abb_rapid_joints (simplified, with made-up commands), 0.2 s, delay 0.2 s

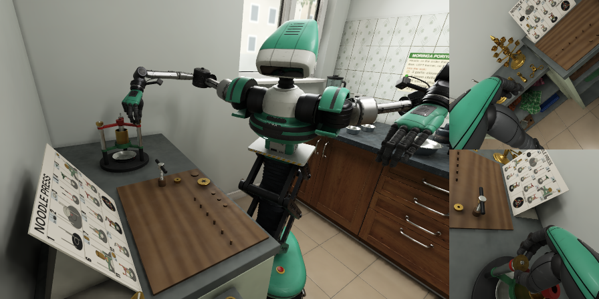R joints 61 110 -53 88 129 -68 -51, 387 -564 232, -1 0 -100, 87 49 -1, 22, tips 13 28 124, 24 66 125, 6 65 125, -10 41 57, -22 41 52. L joints 79 123 -48 121 128 -72 -25, 321 411 322, 1 0 -100, -87 50 -1, 96, tips 15 12 123, 21 -106 124, 4 -106 125, -13 -107 122, -28 -104 102. Torso joints 231. Base. Camera 1003 339 539, -77 -51 -39, -57 82 5
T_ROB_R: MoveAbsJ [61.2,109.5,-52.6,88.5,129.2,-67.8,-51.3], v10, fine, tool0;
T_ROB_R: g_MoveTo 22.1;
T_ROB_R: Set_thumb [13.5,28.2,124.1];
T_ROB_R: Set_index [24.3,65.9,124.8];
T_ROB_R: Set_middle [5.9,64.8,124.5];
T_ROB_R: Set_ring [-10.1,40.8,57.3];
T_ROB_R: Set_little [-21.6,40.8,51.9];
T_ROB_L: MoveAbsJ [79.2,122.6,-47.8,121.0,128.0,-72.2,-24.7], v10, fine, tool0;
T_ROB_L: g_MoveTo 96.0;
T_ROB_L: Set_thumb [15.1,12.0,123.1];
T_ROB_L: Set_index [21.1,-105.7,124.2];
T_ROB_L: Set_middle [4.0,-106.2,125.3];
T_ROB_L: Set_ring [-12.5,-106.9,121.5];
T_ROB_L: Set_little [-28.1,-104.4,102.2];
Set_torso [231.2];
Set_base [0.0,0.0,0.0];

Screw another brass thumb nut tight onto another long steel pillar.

T_ROB_R: MoveAbsJ [45.1,127.5,-48.2,109.3,110.5,-40.2,10.0], v500, fine, tool0;
T_ROB_R: g_MoveTo 7.0;
T_ROB_R: Set_thumb [17.5,40.2,121.1];
T_ROB_R: Set_index [22.3,59.9,123.8];
T_ROB_R: Set_middle [5.9,60.7,123.5];
T_ROB_R: Set_ring [-10.0,43.4,55.7];
T_ROB_R: Set_little [-21.5,41.5,51.3];
T_ROB_L: MoveAbsJ [79.2,122.6,-47.8,120.9,128.0,-72.2,-24.7], v10, fine, tool0;
